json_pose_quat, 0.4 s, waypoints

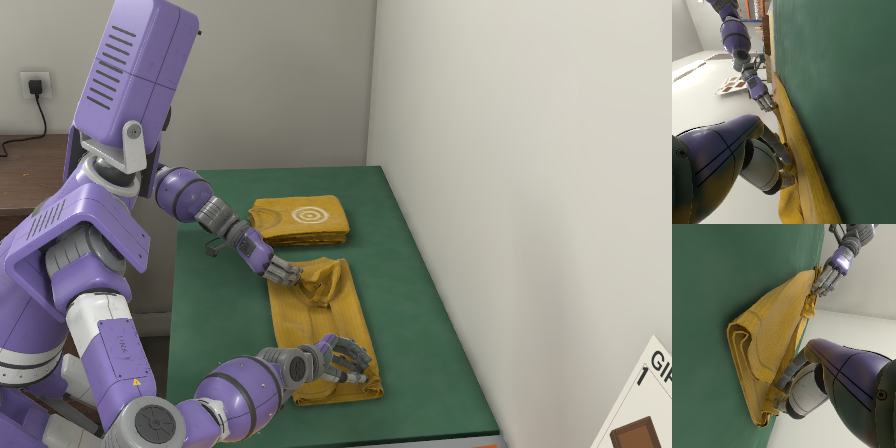R 542 -163 30, 86 0 -50, -2 100 -3, 11, tips 15 35 124, 21 60 125, 4 60 125, -12 60 122. L 442 167 33, 85 0 -53, -8 99 -12, 12, tips 15 -34 124, 21 -60 126, 4 -61 126, -12 -61 122. Base. Camera 304 -1241 985, 14 86 -50, 99 -14 4
{"right": {"position": [0.542, -0.163, 0.030], "rotation": [0.498, -0.018, 0.867, -0.008], "gripper": 0.011, "thumb": [0.015, 0.035, 0.124], "index": [0.021, 0.060, 0.125], "middle": [0.004, 0.060, 0.125], "ring": [-0.012, 0.060, 0.122]}, "left": {"position": [0.442, 0.167, 0.033], "rotation": [0.484, -0.063, 0.872, -0.035], "gripper": 0.012, "thumb": [0.015, -0.034, 0.124], "index": [0.021, -0.060, 0.126], "middle": [0.004, -0.061, 0.126], "ring": [-0.012, -0.061, 0.122]}, "base": [0.000, 0.000, 0.000]}

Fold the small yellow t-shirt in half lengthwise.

{"right": {"position": [0.540, -0.167, 0.031], "gripper": 0.022, "thumb": [0.015, 0.029, 0.125], "index": [0.021, 0.064, 0.125], "middle": [0.004, 0.064, 0.125], "ring": [-0.012, 0.065, 0.122]}, "left": {"position": [0.440, 0.169, 0.034], "gripper": 0.021, "thumb": [0.015, -0.030, 0.124], "index": [0.021, -0.065, 0.125], "middle": [0.004, -0.065, 0.125], "ring": [-0.012, -0.064, 0.122]}}
